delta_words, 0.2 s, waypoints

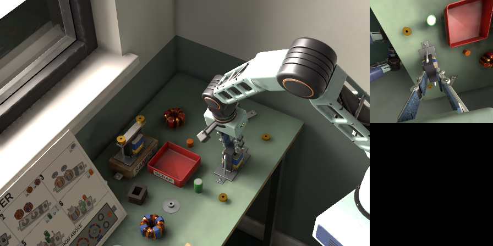R 102 1260 1117, 15 95 26, -85 0 53, 26. Camera 2120, -2 72 69, 100 3 0

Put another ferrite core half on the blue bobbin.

R down 5 close 10
